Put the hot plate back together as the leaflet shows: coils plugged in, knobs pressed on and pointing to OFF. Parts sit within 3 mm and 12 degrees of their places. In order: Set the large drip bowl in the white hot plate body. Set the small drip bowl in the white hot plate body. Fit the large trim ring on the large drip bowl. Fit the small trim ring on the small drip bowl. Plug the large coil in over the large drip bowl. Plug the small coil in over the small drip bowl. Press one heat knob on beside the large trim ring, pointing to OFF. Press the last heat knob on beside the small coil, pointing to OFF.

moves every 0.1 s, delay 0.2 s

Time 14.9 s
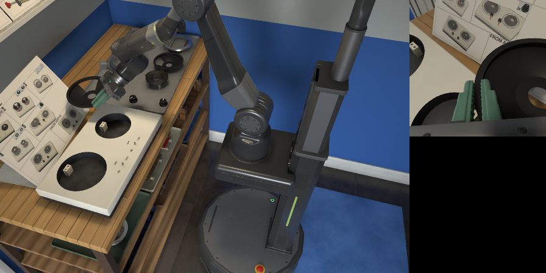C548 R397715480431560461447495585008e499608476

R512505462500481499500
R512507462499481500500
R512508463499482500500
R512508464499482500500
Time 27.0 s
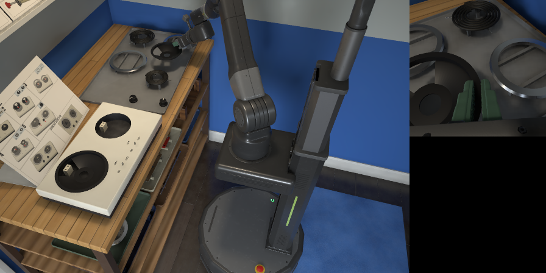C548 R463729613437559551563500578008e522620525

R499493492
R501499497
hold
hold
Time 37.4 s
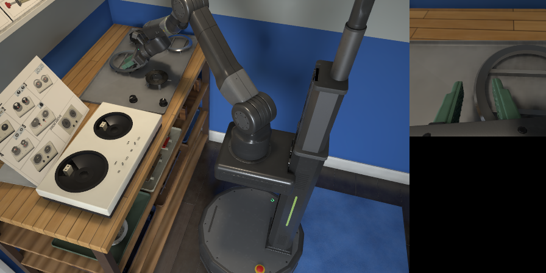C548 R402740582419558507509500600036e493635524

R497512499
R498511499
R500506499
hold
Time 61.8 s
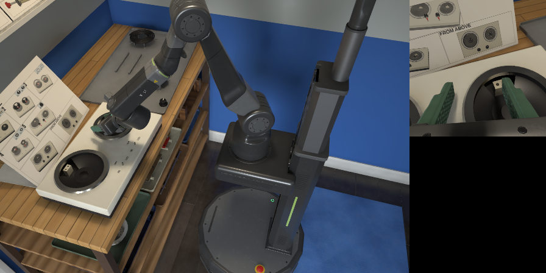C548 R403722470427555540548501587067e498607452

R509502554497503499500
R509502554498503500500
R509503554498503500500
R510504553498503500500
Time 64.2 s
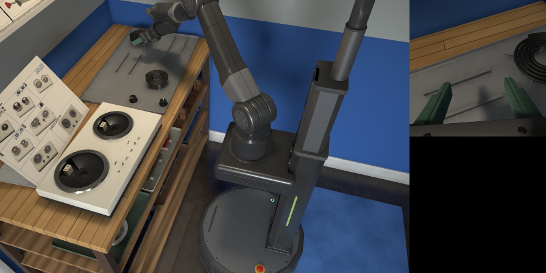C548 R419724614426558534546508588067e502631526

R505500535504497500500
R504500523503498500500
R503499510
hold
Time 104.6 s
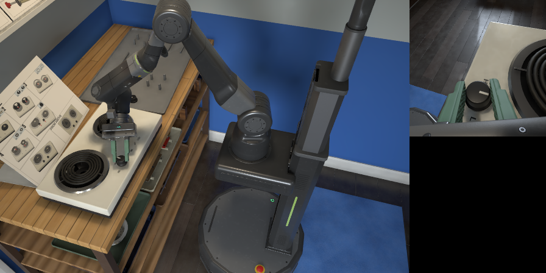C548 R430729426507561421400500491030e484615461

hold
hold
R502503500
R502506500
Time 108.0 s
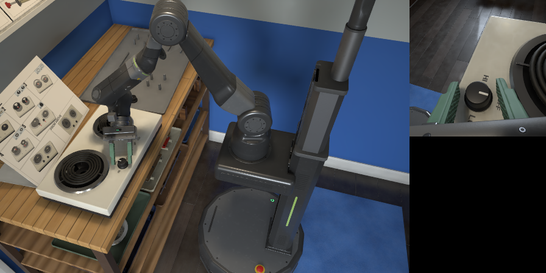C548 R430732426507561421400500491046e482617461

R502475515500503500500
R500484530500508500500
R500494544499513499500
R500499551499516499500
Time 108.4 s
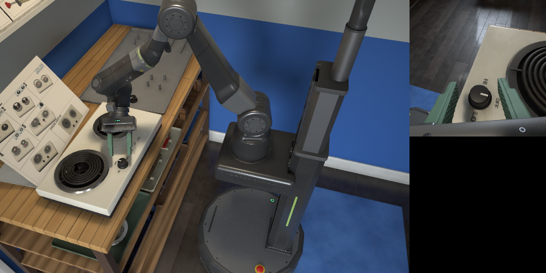C548 R430722430505562421400500494050e489612463

R501501552500517499500
R501502552500517499500
R500502552500517499500
R500503552500516499500
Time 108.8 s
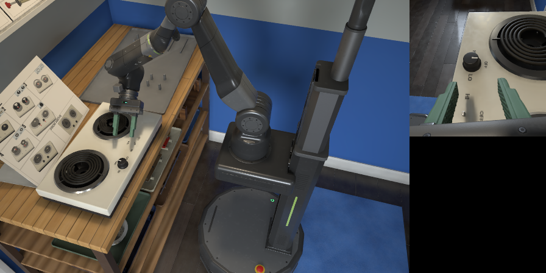C548 R429720451488561422401502516050e494610473

R501505552500516500500
R500506552501516500500
R500506552501515500500
R501507552500515500500
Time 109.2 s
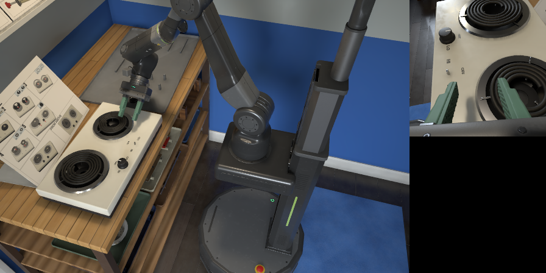C548 R428721472472561426408503538050e498610484

R501509552500515500500
R501509552501514500500
R501510552501513501500
R501511552501513501500
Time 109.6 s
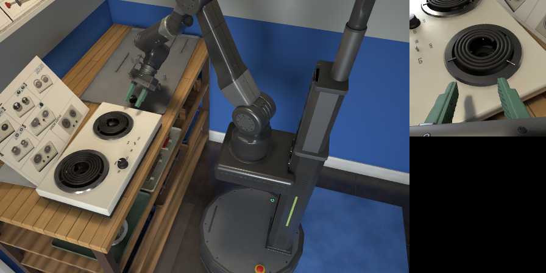C548 R428724499453561436421503561050e500612495

R501511551501513501500
R501511549501512501500
R502511546502511501500
R502508535502508501500
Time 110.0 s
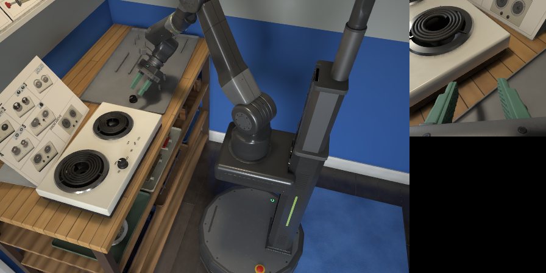C548 R428729522441561447434502576050e501617506

R501505522501505500500
R500502510
hold
hold
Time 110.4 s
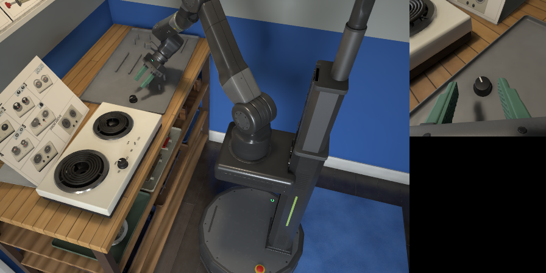C548 R428732538434561456444500583050e502621514

hold
hold
R501501498
R501501497
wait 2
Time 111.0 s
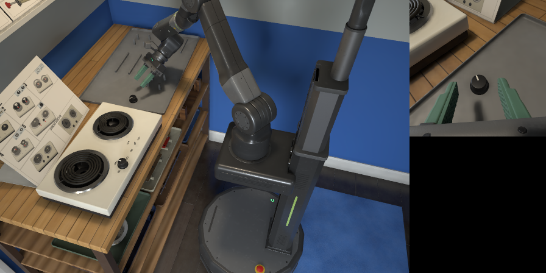C548 R428732539434561456445500583050e502621514

hold
R497506496
R492513493500501501500
R486520489
R483523487
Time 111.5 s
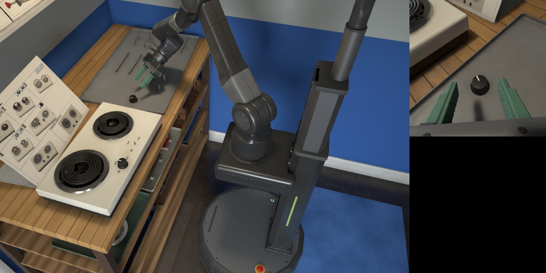C548 R427733538434561456444500583050e501622514

R486521489
R491517492
R495513495
R497512497
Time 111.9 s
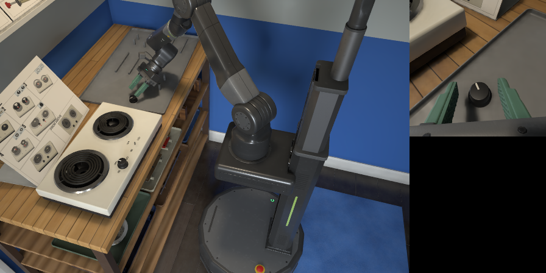C548 R421742534433561456445500584050e494627516

R498511497
R499510497
R500506498
hold
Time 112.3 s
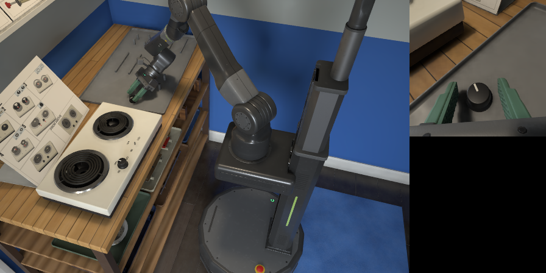C548 R418748533433561456445500584050e491631517

hold
R501500499500500500460
R501501499500500500460
R501501499500500500460
hold
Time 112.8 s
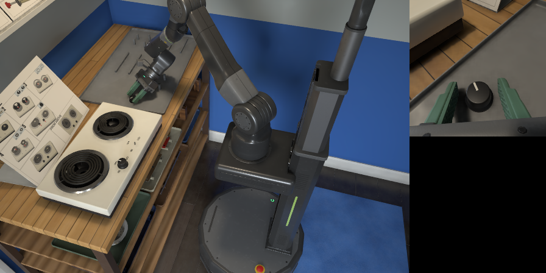C548 R418749532433560456445500584050e490632518

hold
R501500498500500500465
hold
hold
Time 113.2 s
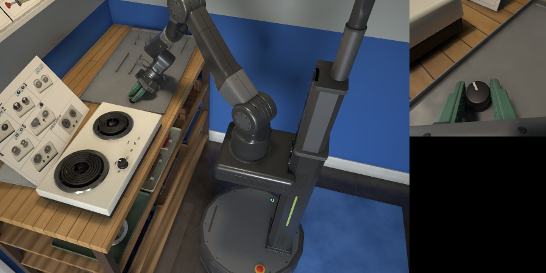C548 R418750532433560456445500584030e490632518

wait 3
R501490499
R502479499
R502469496
R502463492
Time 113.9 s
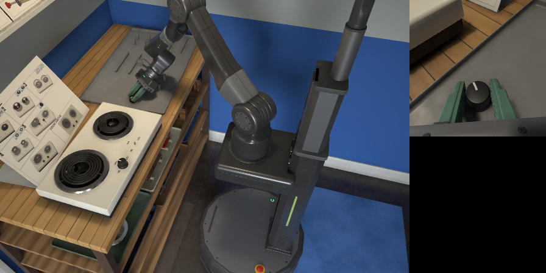C548 R418748532433560456445500584030e491631517

R504460484
R505462477
R505472479
R504483486500500500500
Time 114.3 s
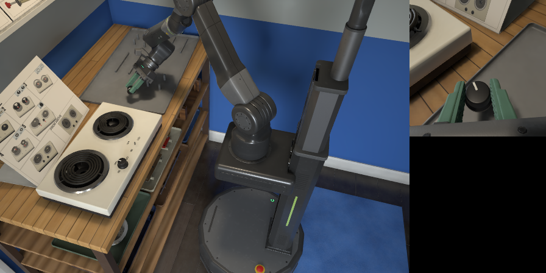C548 R419732529433561456445500584030e498620508

R502492493
hold
R501500499
hold
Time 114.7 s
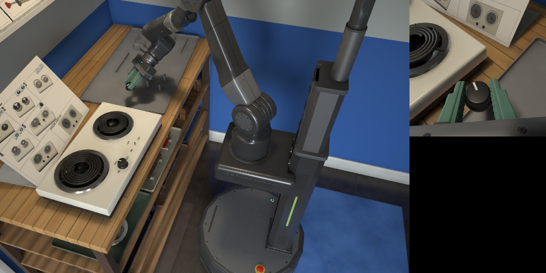C548 R420723523433561457446500584030e502614501

hold
R502500495500503499500
R504500491500507498500
R507501485499512496500
R508501481499516495500
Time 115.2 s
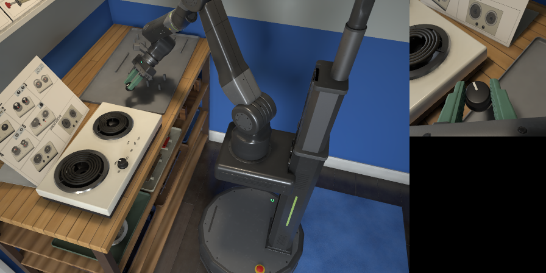C548 R420723521433561459448501586030e503613500

R509501479499517495500
R511501478499518495500
R511501477499518496500
R511500476500518496500
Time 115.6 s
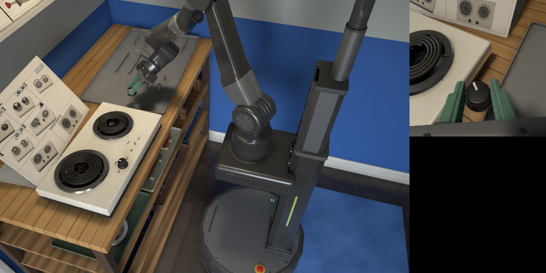C548 R424724513429566474471505595030e508607491

R512501475500518496500
R513501473500518497500
R514502471500518498500
R516503469501519498500
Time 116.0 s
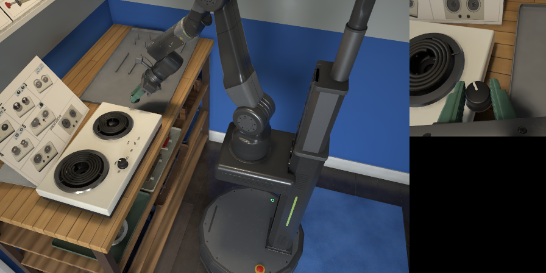C548 R428724503429570494499507600030e514602479

R517503467502519499500
R516502465503518501500
R517501463503518502500
R518501461504518503500
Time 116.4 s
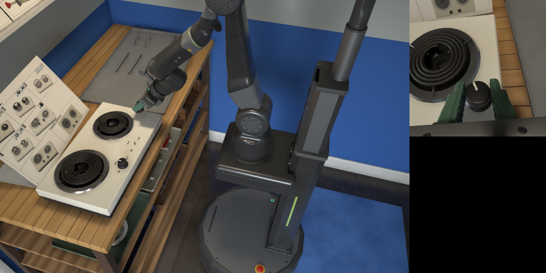C548 R435723489431571516528505596030e521598467

R519501460505516505500
R518500461506514506500
R515500470505511504500
R510500481503507503500
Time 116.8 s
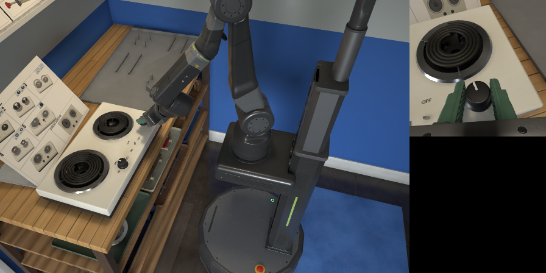C548 R442723472434565538551501586030e522597456

R505501491
hold
R501500500500500500500
hold
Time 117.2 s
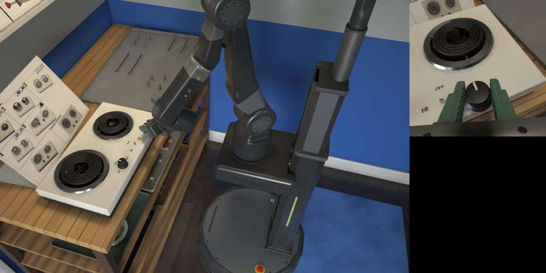C548 R446723464436560547559500581030e519599449

R500501499
R494502493
R486503485
R480504479500501500500
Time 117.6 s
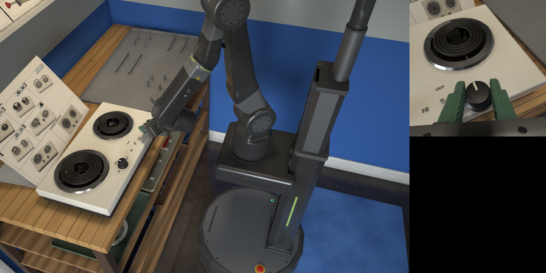C548 R445723464436560547559500581030e519599449

R478505477
R484506483
R493507491
R499508496
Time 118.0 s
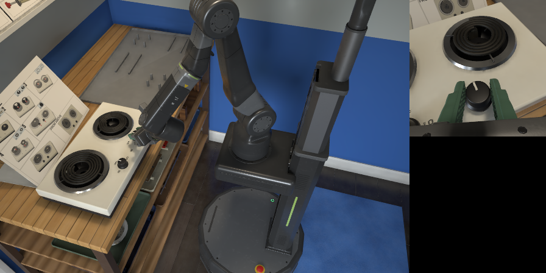C548 R436724455436561548560500580030e512602444

R501509499
R501510500
R501509500
hold
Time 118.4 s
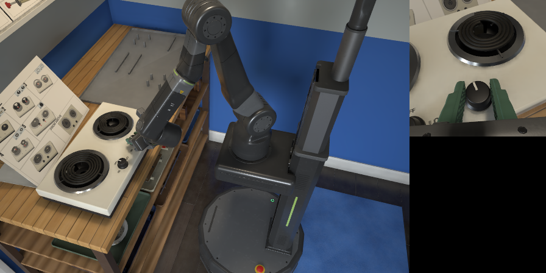C548 R435728454436561547559500580030e508604441

R502504500
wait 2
R502503501
R502502501
hold
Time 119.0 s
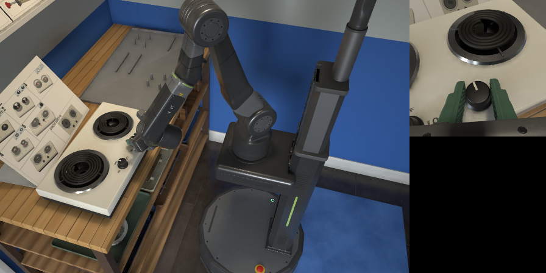C548 R434729454436560548559500580030e506605440

hold
R501502501
hold
R501502500
R501502499
R502502499
hold
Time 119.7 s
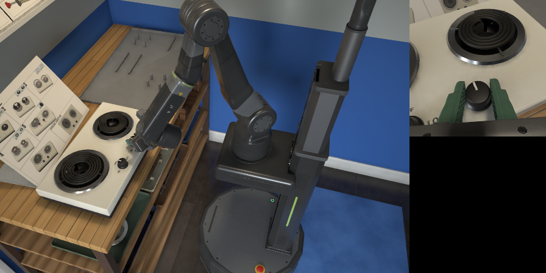C548 R434729454436560548559500580030e506605440

R503502500
hold
hold
R503502501
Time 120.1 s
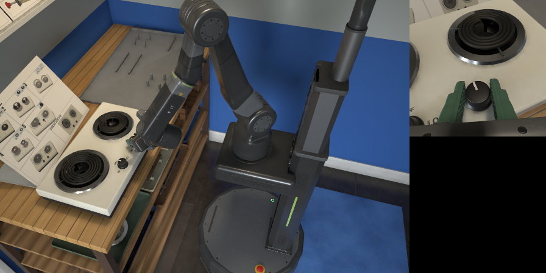C548 R434729453436560547559500580030e506605440

R503502502
R502502502
R501503501
R501502499
hold
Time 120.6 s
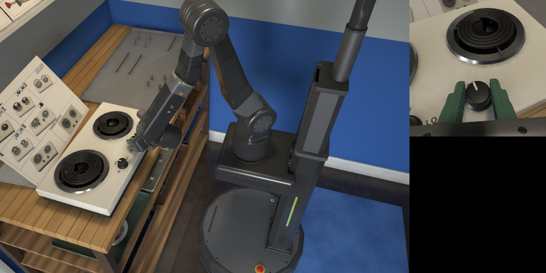C548 R435729454436561547559500580030e506605440

hold
hold
hold
R502501500
R502501501
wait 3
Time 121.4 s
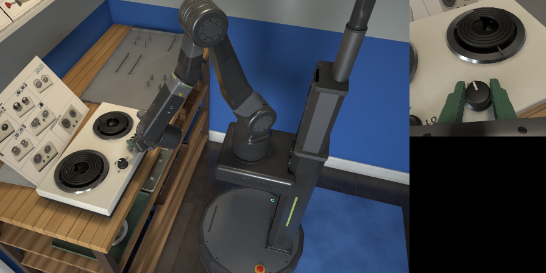C548 R435730454436561547559500580030e506605440

R502504500
R502508500
R501509500
R502509500
R502510500
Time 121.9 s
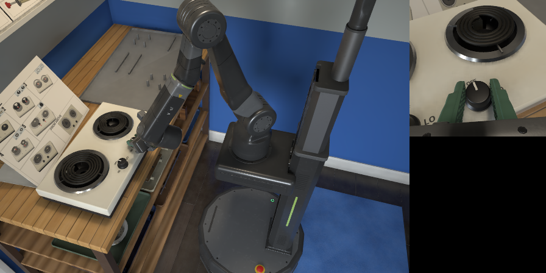C548 R435731454436560547559500580030e504606439

R502512500
hold
hold
R501507500
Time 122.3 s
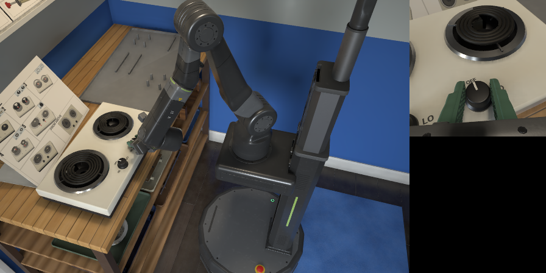C548 R435732454435559548560500580030e502607438

R501504500
R501503500
hold
hold
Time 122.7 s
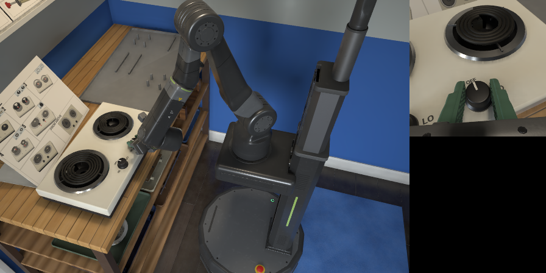C548 R435732454435559548560500580030e503607438

R501501500
R501499500
hold
hold
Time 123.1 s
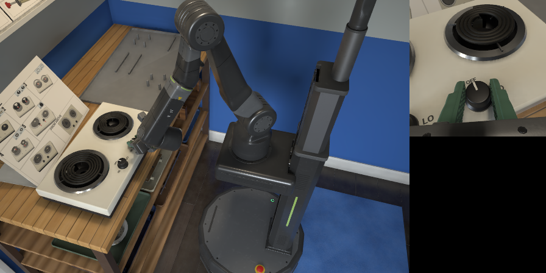C548 R435732454436560548560500580030e503606439

hold
R501500500500500501516
hold
R501501500
